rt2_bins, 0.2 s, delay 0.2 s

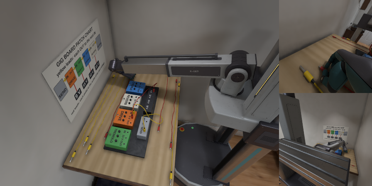R 724 -177 16, 14 -37 -92, -94 -34 0, 0, tips 18 38 104, 19 57 104, 7 36 87, -9 31 79, -18 32 70. Base. Camera 290 777 902, 24 -65 -72, -94 -33 -1

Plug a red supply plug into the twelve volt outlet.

0 129 128 133 128 128 128 234 128 128 128 128 128 128 128 128 128 128 128 128 128 128 128 128 128 128
